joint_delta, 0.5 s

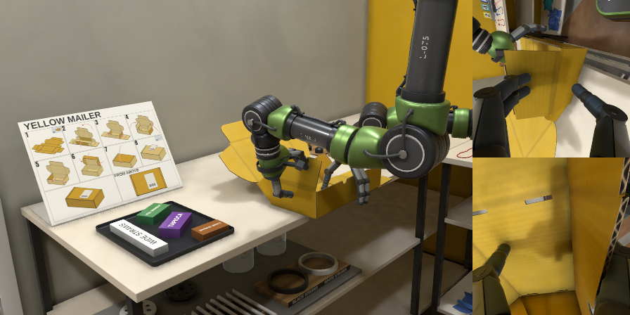R joints -26 -9 99 -17 -53 -141, 443 -54 814, 1 14 -99, -100 8 0, 124, tips 0 -74 143, 12 66 146, -12 68 147. L joints 8 -3 104 12 -99 -91, 457 142 905, 10 -78 -61, -3 62 -79, 64, tips 0 41 145, 12 -39 147, -12 -41 147. Torso joints 703. Base. Camera -307 1022 1306, 72 -64 -28, -67 -74 -5

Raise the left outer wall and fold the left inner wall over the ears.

R510512479526485481485t500505502i500499501m500499500 L520543420561608338517t500507500i500485499m500493500 B500500500
